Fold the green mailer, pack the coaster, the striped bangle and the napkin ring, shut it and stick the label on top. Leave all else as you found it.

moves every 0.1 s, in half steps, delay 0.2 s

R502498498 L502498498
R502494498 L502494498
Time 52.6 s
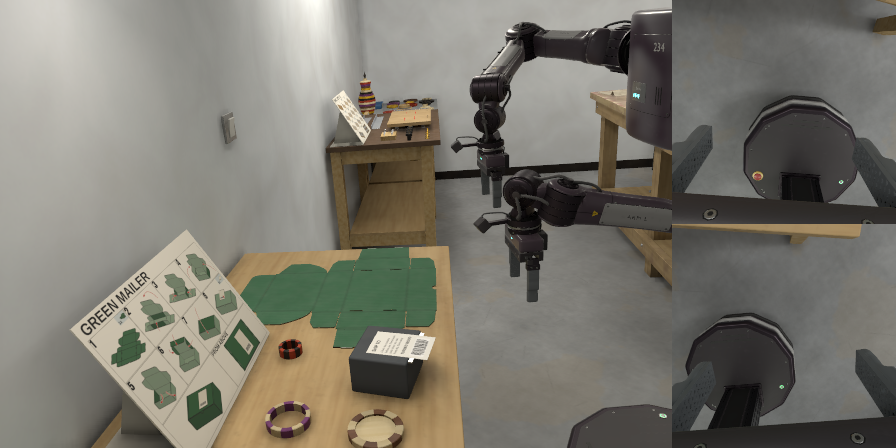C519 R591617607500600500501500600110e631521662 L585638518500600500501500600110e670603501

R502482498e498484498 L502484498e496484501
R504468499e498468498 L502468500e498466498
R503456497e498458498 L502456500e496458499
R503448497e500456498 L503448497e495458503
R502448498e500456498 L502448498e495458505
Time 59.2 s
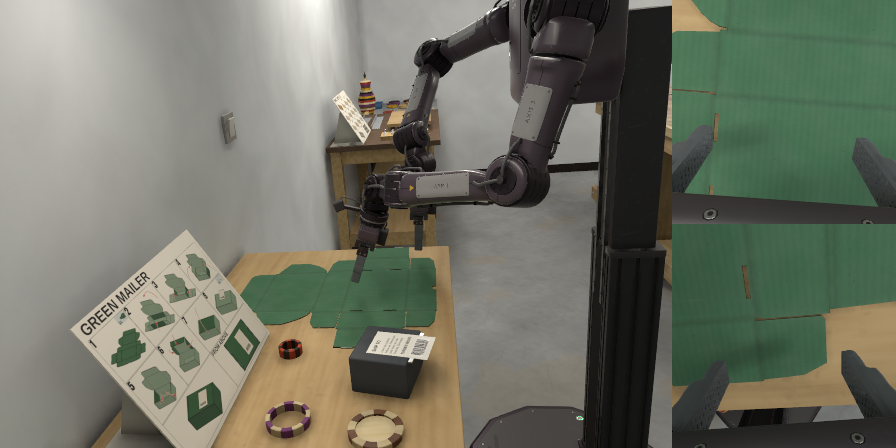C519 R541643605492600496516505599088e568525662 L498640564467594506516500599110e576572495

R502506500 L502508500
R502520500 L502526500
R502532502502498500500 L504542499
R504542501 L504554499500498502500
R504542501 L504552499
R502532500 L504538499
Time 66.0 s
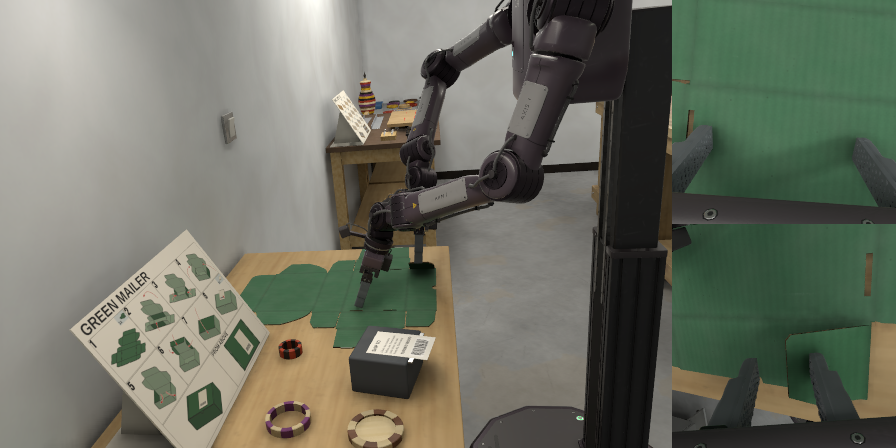C519 R537644584486592464511538592039e570531661 L498657564464593506515500599110e573571499

R420484566515502503540e483474496
R412498566515502503540e479484486
R412498566515502503540e478486482
R414498566515502503500e475486479
R415504563515502503500
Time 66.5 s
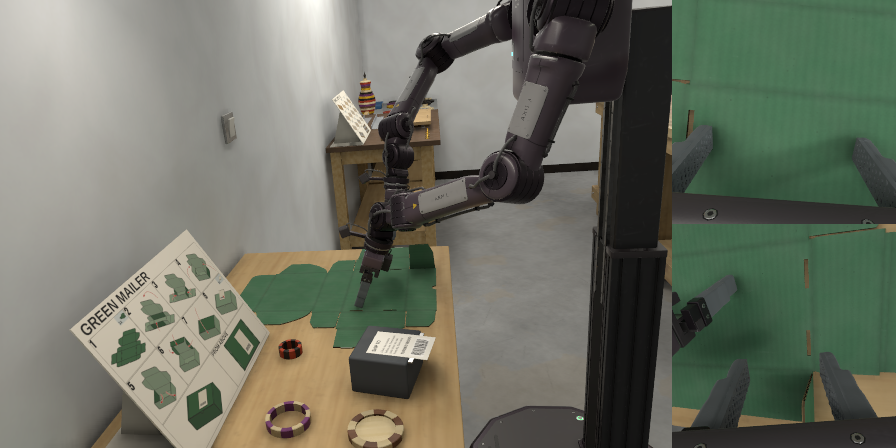C519 R519634600482596478512524596062e567522663 L498657564464593506515500599110e573571499

R420530546515502503500
R425558524515502505500
R438580505517502504500
R447584493515502503500
R471566490509502502500
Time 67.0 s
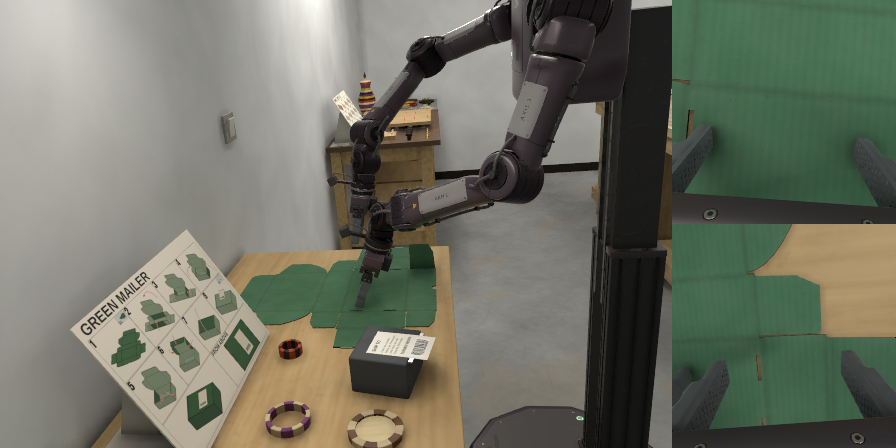C519 R497640615479597492513511599087e559525652 L498657564464593506515500599110e573571499

R493544495
R502528500
R500518498
R500512498
R499508496
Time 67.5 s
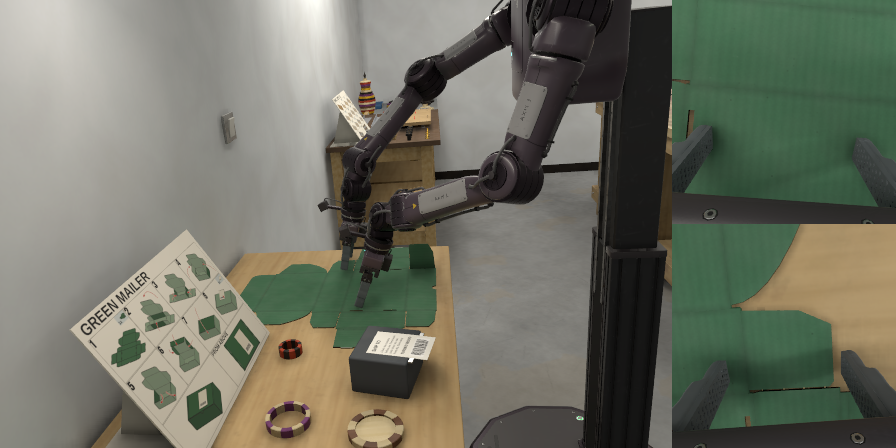C519 R490656614478597499514504599087e556537635 L498657564464593506515500599110e573571499

R498504492e495500487
R499504484
R497502478
R498502480
R498498480
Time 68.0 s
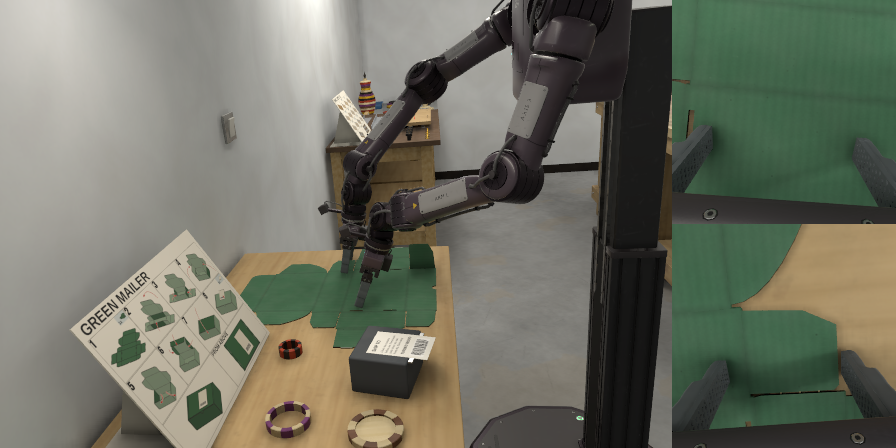C519 R490657613478597500515503599088e555538632 L498657564464593506515500599110e573571499

R498492480
R498482480
R497474478496498501500
R496468474
R495466468
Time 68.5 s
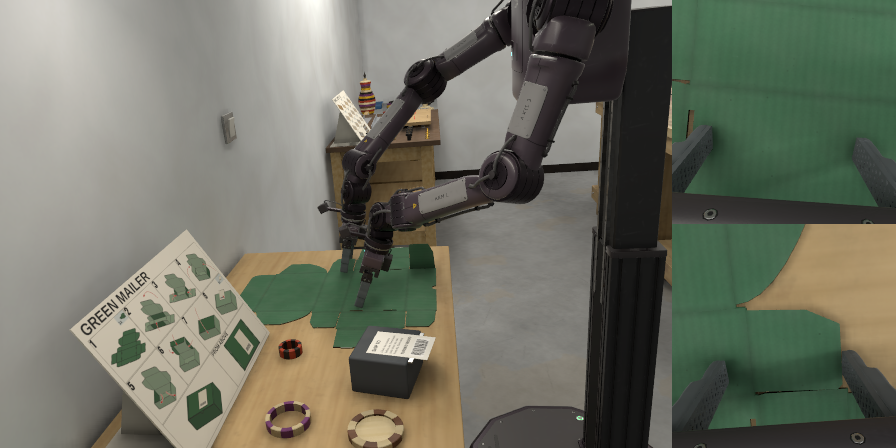C519 R490655612478597501515502599089e555536633 L498657564464593505515500599110e573571499

R494468462
R493472459
R492476455
R493482459
R499494486e500490510
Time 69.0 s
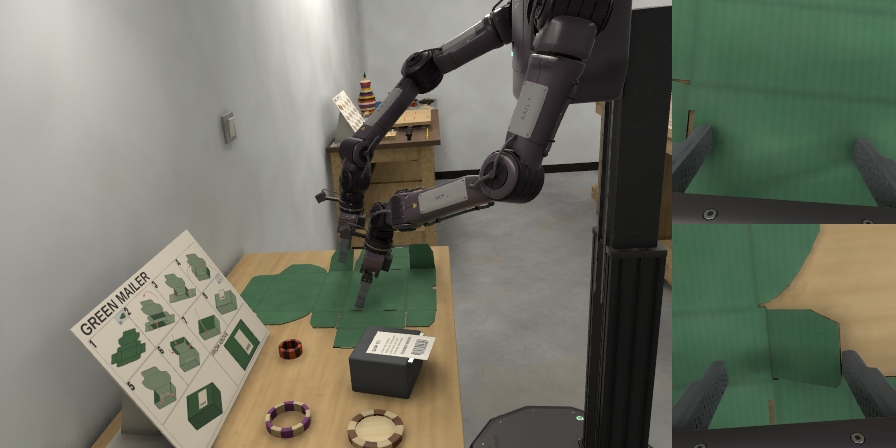C519 R489646609478597502515501599089e553531636 L498657564464593506515500599110e573571499

R504510518
R505534540
R506552546
R506554529
R501544506
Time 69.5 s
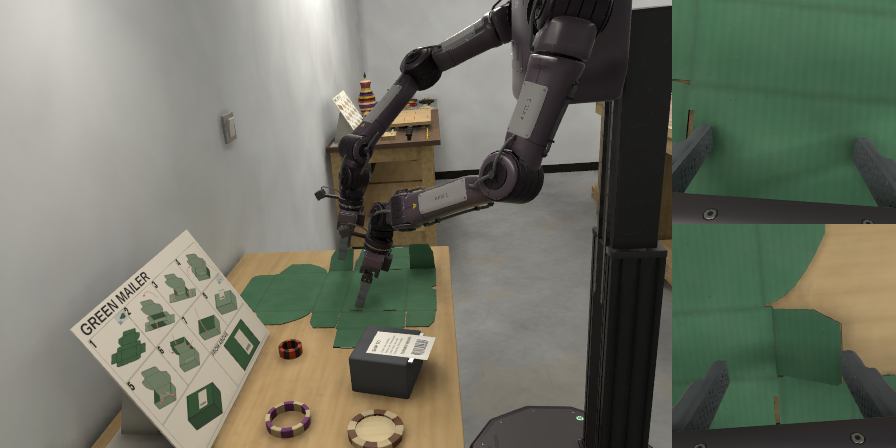C519 R489647610478597500514504599087e554530638 L498657564464593506515500599110e573571499

R497524488494498501500
R498502480488498503500
R499482484486498503500
R499468488488498503500
R495460478e492472520
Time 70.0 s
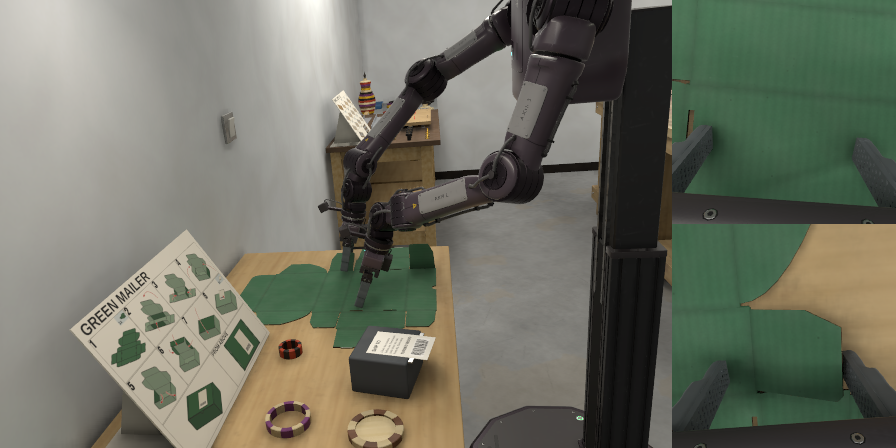C519 R490656611477597494513509599087e556537636 L498657564464593506515500599110e573571499

R493458469502500500481
R492462463506500499500
R494472464506500499465
R495486466498500498500
R495498466486498501470
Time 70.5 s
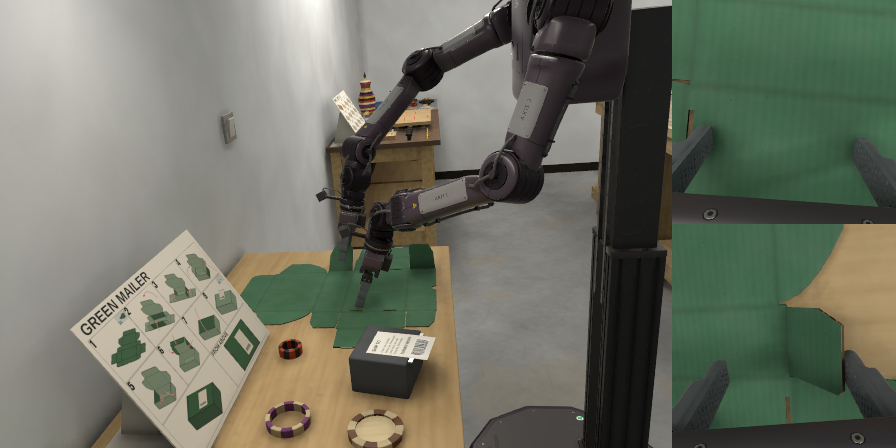C519 R489645605476597491512512599087e555530640 L498657564464593506515500599110e573571499

R495504466478494503500
R497508466474494504495
R495516468474494504500
R496524470474494504500
R496528472478496505500
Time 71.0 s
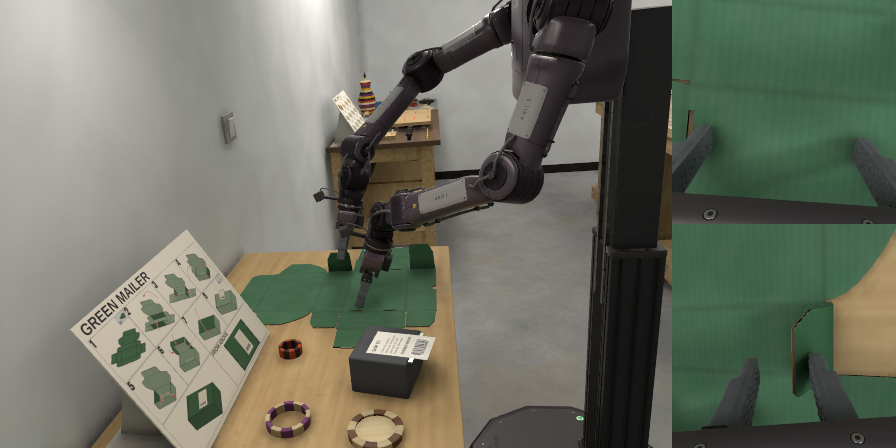C519 R487644596475594478509525596038e556532640 L498657564464593506515500599110e573571499

R497530478486496503500
R499528484492498502500
R500522490
R499514496
R500508498
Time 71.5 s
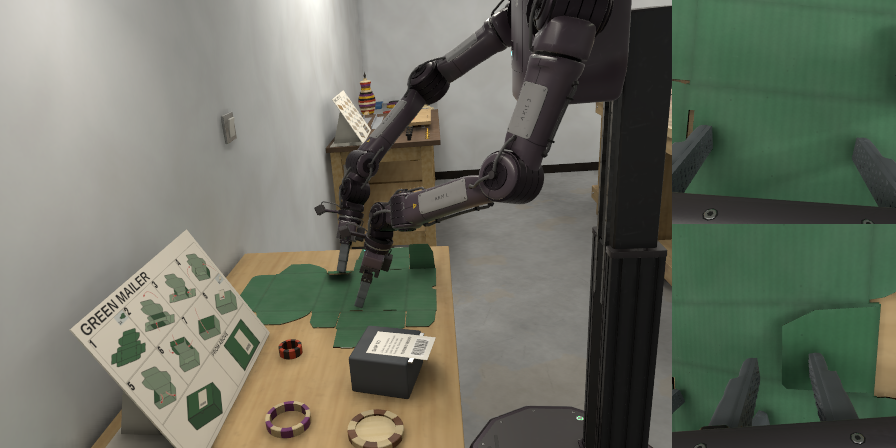C519 R486651589473589462504541591038e558539636 L498657564464593506515500599110e573571499

hold
hold
R504464511505500495500e490466529
R511426524510502490500e486434558
R519416539514502489500e494428565
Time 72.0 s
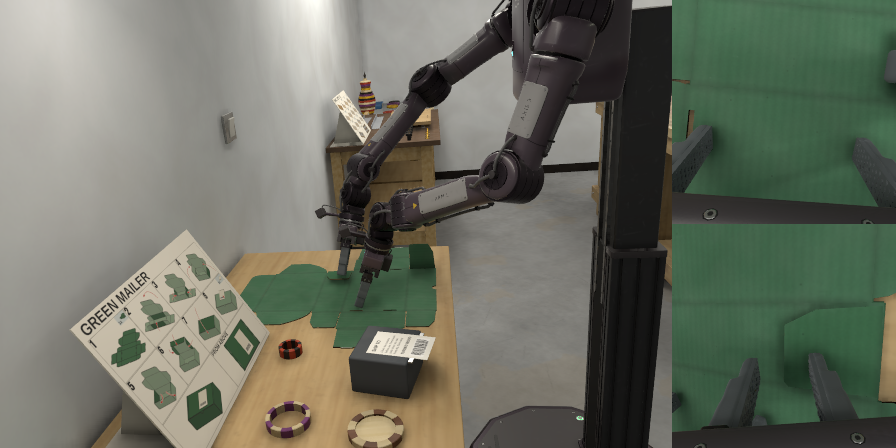C519 R486653589473588462504541591038e558541634 L498657564464593506515500599110e573571499

R533428550514502489540e503438563
R543452566514502489540e512454557
R554478578514502489540e522466555
R559492583512500489540e526472552
R561496583512500489540
